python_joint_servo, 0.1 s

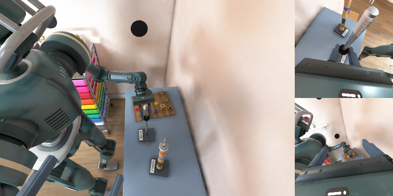R joints 35 47 23 120 -48 84 -17, 318 -230 1359, 13 99 -7, 99 -13 0, 110. L joints -2 32 -6 122 -115 79 -42, 377 153 933, 25 -66 -71, -93 -37 1, 29. Torso joints 476. Camera 427 -281 1626, -7 63 -77, 99 11 0
right.servo_j([0.612, 0.818, 0.402, 2.095, -0.839, 1.462, -0.299])
right.gripper.move(0.110)
left.servo_j([-0.042, 0.556, -0.112, 2.135, -2.008, 1.381, -0.738])
left.gripper.move(0.029)
torso.move(0.476)

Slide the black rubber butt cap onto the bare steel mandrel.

right.servo_j([0.615, 0.819, 0.401, 2.094, -0.839, 1.462, -0.298])
left.servo_j([-0.098, 0.523, -0.145, 2.026, -2.043, 1.282, -0.862])
left.gripper.move(0.001)
torso.move(0.475)
